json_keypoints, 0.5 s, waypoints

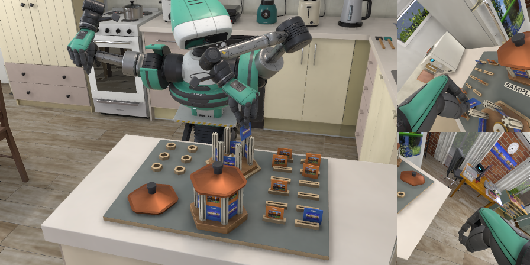R 399 -325 287, 0 0 -100, 99 -12 0, 0, tips 13 40 123, 18 51 125, 6 44 68, -10 41 60, -22 40 55. L 514 255 192, -8 16 -98, -43 -90 -12, 0, tips 15 -38 124, 17 -51 125, 6 -44 66, -10 -42 59, -22 -41 53. Base. Camera 1543 412 718, -85 -25 -47, -27 96 -3
{"right": {"points": [398.9, -325.3, 406.9, 388.9, -324.3, 286.9, 408.8, -326.7, 286.9], "thumb": [12.7, 40.0, 123.1], "index": [18.0, 50.6, 124.8], "middle": [6.2, 43.8, 67.6], "ring": [-9.7, 40.9, 60.3], "little": [-21.7, 40.3, 54.7]}, "left": {"points": [523.5, 235.0, 309.6, 510.1, 245.8, 190.4, 518.7, 263.7, 192.8], "thumb": [15.3, -37.9, 124.5], "index": [16.6, -51.2, 125.4], "middle": [6.0, -43.7, 66.0], "ring": [-9.8, -42.1, 58.6], "little": [-21.6, -40.8, 53.2]}, "base": [0.0, 0.0, 0.000]}

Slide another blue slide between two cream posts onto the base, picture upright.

{"right": {"points": [399.0, -325.0, 407.0, 388.9, -324.0, 287.0, 408.8, -326.4, 287.0], "thumb": [14.6, 42.8, 122.9], "index": [18.5, 48.1, 124.1], "middle": [6.2, 43.8, 67.0], "ring": [-9.8, 41.0, 60.3], "little": [-21.4, 40.2, 54.8]}, "left": {"points": [526.7, 240.4, 302.0, 510.3, 244.6, 182.7, 518.4, 262.8, 183.9], "thumb": [16.9, -46.5, 121.7], "index": [16.7, -48.8, 124.4], "middle": [5.9, -43.7, 65.9], "ring": [-9.9, -41.5, 59.1], "little": [-21.4, -40.8, 53.1]}}
